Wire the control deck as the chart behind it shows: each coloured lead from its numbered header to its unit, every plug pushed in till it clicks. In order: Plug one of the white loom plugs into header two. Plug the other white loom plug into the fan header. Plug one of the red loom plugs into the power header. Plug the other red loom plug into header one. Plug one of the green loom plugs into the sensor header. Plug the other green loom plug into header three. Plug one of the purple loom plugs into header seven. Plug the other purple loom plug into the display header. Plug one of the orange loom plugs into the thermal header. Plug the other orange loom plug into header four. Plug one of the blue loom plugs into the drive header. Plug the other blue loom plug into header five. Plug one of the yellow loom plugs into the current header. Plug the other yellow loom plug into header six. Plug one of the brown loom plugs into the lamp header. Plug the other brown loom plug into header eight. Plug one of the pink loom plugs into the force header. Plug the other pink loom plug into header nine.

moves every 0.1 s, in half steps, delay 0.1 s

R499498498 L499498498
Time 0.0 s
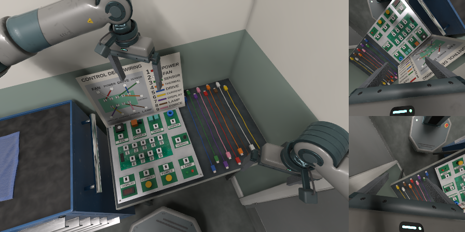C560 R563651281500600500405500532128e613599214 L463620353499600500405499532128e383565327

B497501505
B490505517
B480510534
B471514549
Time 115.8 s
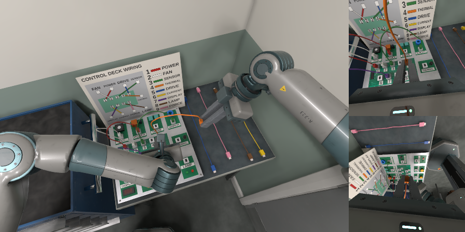C560 R515637321451587495510500400015e584583246 L472673323481571568597500526011e407591280

R445638510497480518500 L438546532
R442636513497482518500 L465526517
R441634517499482517500 L482510507500498500500e494504502
R434630525499484514500
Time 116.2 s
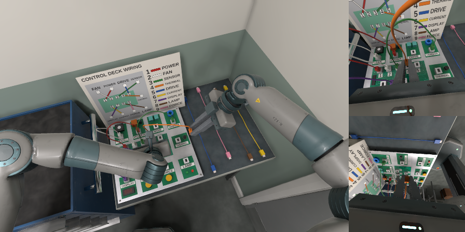C560 R506659323443581488521499402015e583594254 L462681328480571568596500529011e399597283

R433624529498486513500
R443598526498490510500
R456570519
R475538511
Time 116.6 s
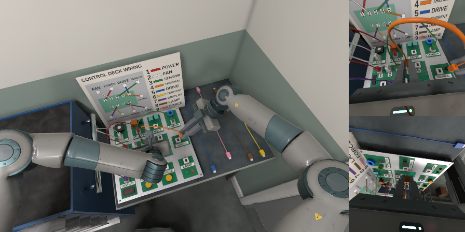C560 R496678328439577481529499404015e576606265 L462681329479571567596500529011e399596283

hold
hold
hold
hold
hold
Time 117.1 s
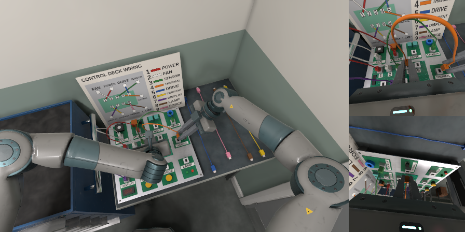C560 R494681329439577482529500404015e574609267 L462681328479571567596500529011e399596283

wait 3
R499506496 L499506498
R499516496 L500516497
R499522496 L500522497
R499522496 L500522497
R497520497 L497520497
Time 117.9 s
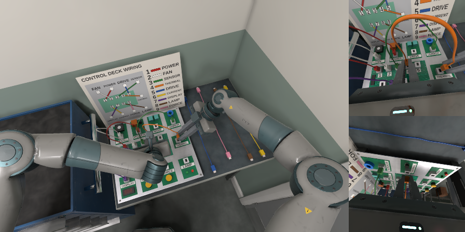C560 R494683328439577481529500404015e574610267 L462683328479571567596500529011e400597283

R497518497 L497518497
R499516498 L497516497
R500516497 L499516498
R500520497 L499518498
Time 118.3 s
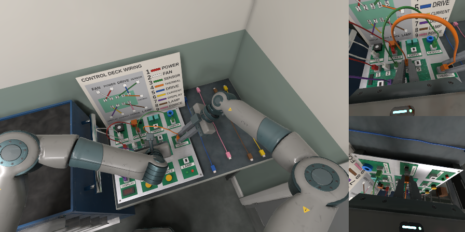C560 R494686328438576481529500404015e574612268 L462686328479571568596500529011e400600283

R500522497 L499520498
hold
hold
hold
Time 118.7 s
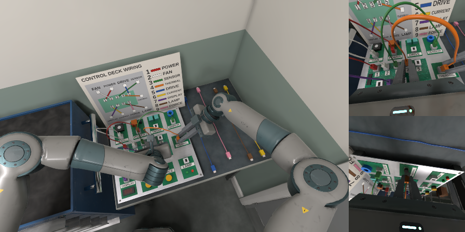C560 R494688328438576482529500404015e574613268 L462688329479570568596500529011e401601284

R499508498500500497514 L499504496497500500515
R499502498500500497511 L499498496497500500511
R497492500 L499494496
R502480499 L497490497
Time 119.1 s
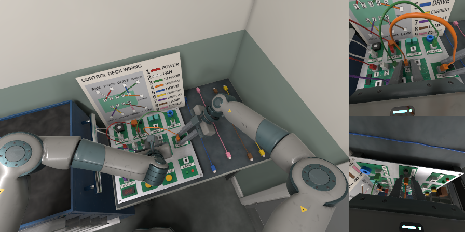C560 R494689328438576481529500404026e574613268 L463688328479570568596500529022e401601284

R513470500 L499484490
R529456506502498499496 L504476480
R550434521503490495500 L511466470
R565416536505482488494e466456519 L517456462
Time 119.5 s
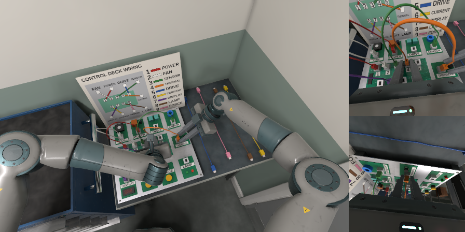C560 R496685329439577481529500404022e574612267 L463686327479571567596500529022e401600283

R576406548507474481500 L524450458
R580402555510468475496 L530450455
R574406555513464473500 L536450459e537470484
R566414549515460471500 L540450460
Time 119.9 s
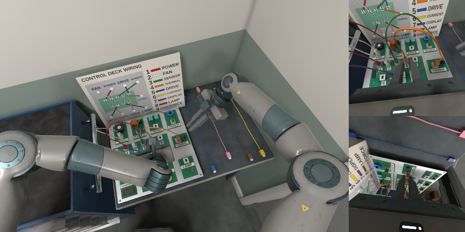C560 R507672336447582478540501408012e569604270 L466679322479571567596500529022e403596282

R552424542515460471500 L544450462
R539436535516460473500 L544450462
R525444529519460473500 L545450464
R515452524520460475503 L545452464
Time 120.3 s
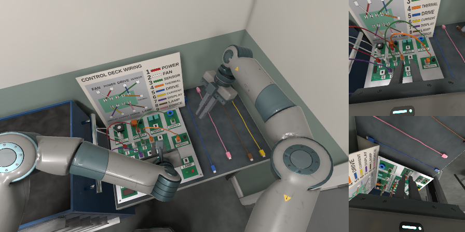C560 R517660343464590476558501419012e557597276 L473672316479571567596500529022e409591279

R509458519522460476500 L545452464500502500500
R506462516522460476497 L547452465
R500466513523460478500 L548452467500506500500
R496468511526460481500 L549450468500508500503
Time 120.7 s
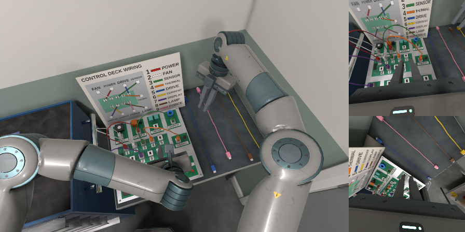C560 R519653347481596480574501433012e551591277 L480665311479571567596500529022e415587276

R491472508527462482500 L548450469502510499500
R488472508528462484503 L549450471502512499500
R487476506527462485500 L549450474502518499500
R485478507528460486500 L548450477500522500503
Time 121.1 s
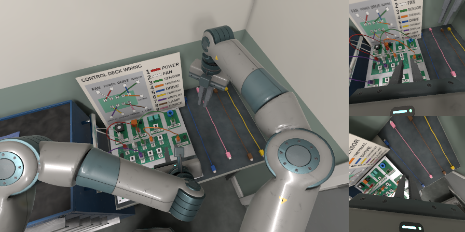C560 R519649349494599491587501451015e551585274 L488657306483571568597500524025e420583273

R485482507529460488500 L545452482500524500500
R484486509531460489503 L541456486503524500500
R484490509530462492500e529484475 L536462490503526500500
R485494510529462494500 L532466491503526500504
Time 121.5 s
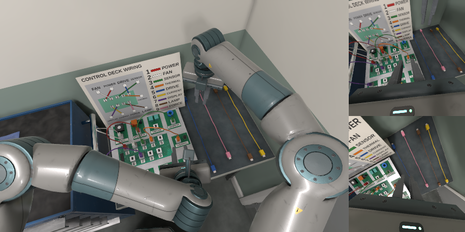C560 R517646351502600506596500471018e554581270 L496650303491571570599500513028e421579271

R488502513530460495500 L529468494502526499500
R489508515531460497504 L527468495502526499500
R489516518531460499500 L527470495502526499500
R489526520531460499500 L527470495502526499503
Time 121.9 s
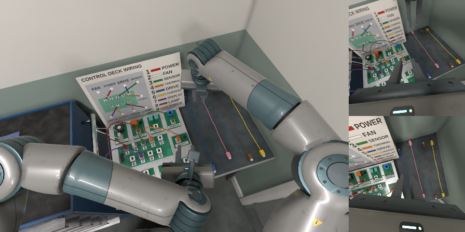C560 R515647353502597525600500494022e562580265 L502644302502570571600500497032e419577270

R490538525531462502500 L527470495502526499500
R492552531530462504503 L526470496502524499500
R493568535531462505500 L521474497502520499500
R494582539531460508500e547572494 L516480497500516500500e490494501
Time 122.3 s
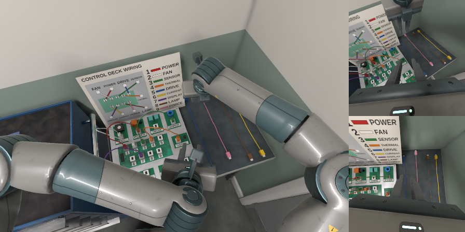C560 R514652357495592538599500513025e568584263 L506641302511570571599500485035e417576270

R495594544531460508500 L510488496500510500500
R494600545530460511504
R488606547530460511500
R484608548529462512500
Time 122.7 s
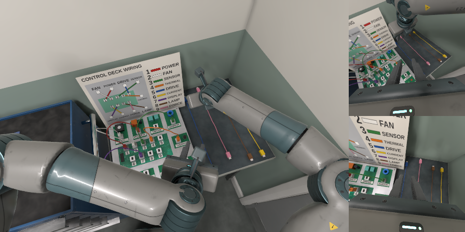C560 R513666364482585550594500534029e575596262 L508638302516570570598500478035e416574270

R483594541523468512500
R483576533519478510500
R482566528511486506500e486554523
R481566527
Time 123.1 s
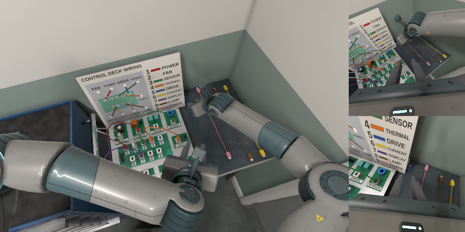C560 R511682371467576556586500551029e578610264 L508638302516570570597500478035e415574270

R478570530
R480570528
R483558523
R489540515
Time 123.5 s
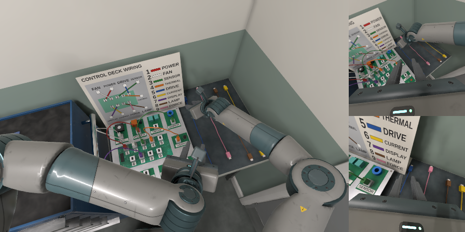C560 R508693376464575556585500553029e574616268 L508638302516570570597500478035e415575270

R501520510
R514508507
R528500508
R540498510
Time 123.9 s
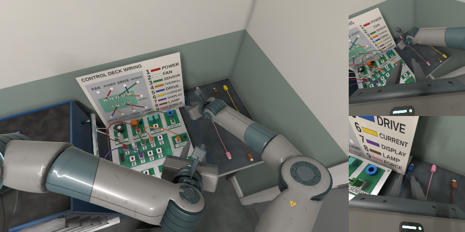C560 R507698378464575556585500553029e571620270 L508638302516570570597500478035e415575270

R545498512
R547498512
R542496512
R538494510
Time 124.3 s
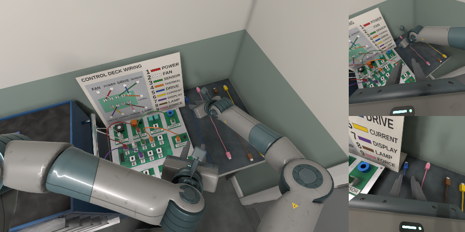C560 R514699381464575556585500553029e573622269 L508638302516570570597500478035e415575270

R524476506
R510456505504500502500
R487438506510492505500
R468432512516486510500
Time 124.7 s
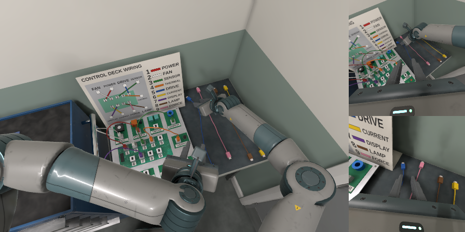C560 R519696382464574557585500553029e575623268 L508638302516570570597500478035e415575270

R461440516519482513500
R463454516518482511500
R475470511513488509500
hold
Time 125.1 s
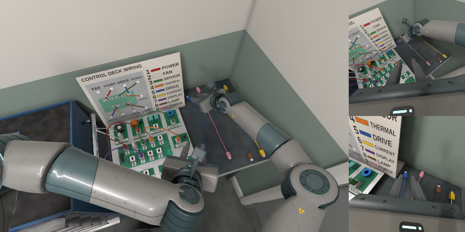C560 R514687385456567559580500560029e576624267 L508638302516570570597500478035e415575270

hold
hold
hold
R491516505
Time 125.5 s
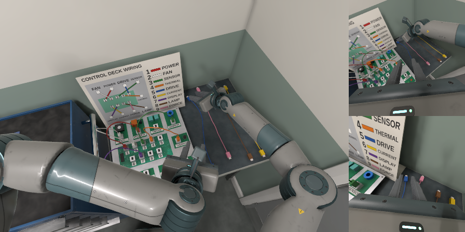C560 R513685385452564560578500562029e576626267 L508638302516570570597500478035e415575270

R485534513500498500500
R477556522
R473564526
R476558524e457542532
